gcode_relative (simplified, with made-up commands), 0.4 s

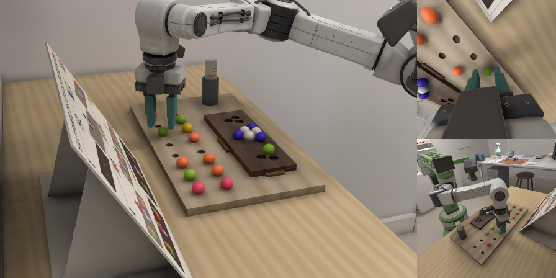R 941 57 54, 0 0 -100, 96 -29 0, 35. Camera 954 1120 532, -10 -89 -44, -99 10 1

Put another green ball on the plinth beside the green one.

G91 G1 X0.0 Y0.3 Z-18.0 A0.0 B0.0 C0.0 S19.8
